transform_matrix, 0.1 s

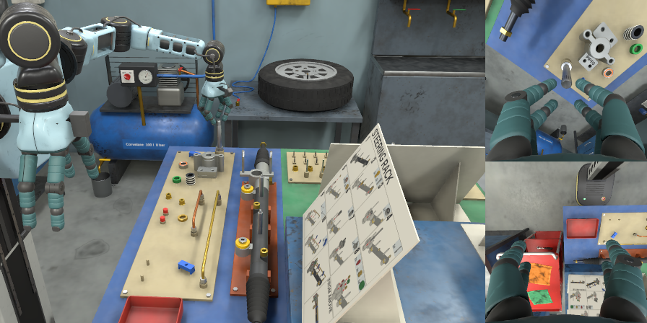R 309 -360 411, 0 0 -100, 0 100 0, 112, tips 19 -66 131, 19 66 131, -19 66 131, -19 -66 131. L 415 537 153, 0 0 -100, -76 -65 0, 26, tips 19 21 131, 19 -21 131, -19 -21 131, -19 21 131. Base. Camera 594 -893 757, -5 88 -47, 100 6 0
right matrix: -1.000 0.000 -0.002 0.309 0.000 1.000 0.001 -0.360 0.002 0.001 -1.000 0.411; gripper: 0.112; thumb: 0.019 -0.066 0.131; index: 0.019 0.066 0.131; middle: -0.019 0.066 0.131; ring: -0.019 -0.066 0.131
left matrix: 0.647 -0.763 -0.003 0.415 -0.763 -0.647 0.004 0.537 -0.005 0.000 -1.000 0.153; gripper: 0.026; thumb: 0.019 0.021 0.131; index: 0.019 -0.021 0.131; middle: -0.019 -0.021 0.131; ring: -0.019 0.021 0.131
base: 0.000 0.000 0.000

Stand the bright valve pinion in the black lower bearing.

right matrix: -1.000 0.000 -0.001 0.308 0.000 1.000 0.001 -0.360 0.001 0.001 -1.000 0.411
left matrix: 0.647 -0.763 -0.002 0.414 -0.763 -0.647 0.005 0.537 -0.005 -0.002 -1.000 0.148; middle: -0.019 -0.021 0.132; ring: -0.019 0.021 0.132
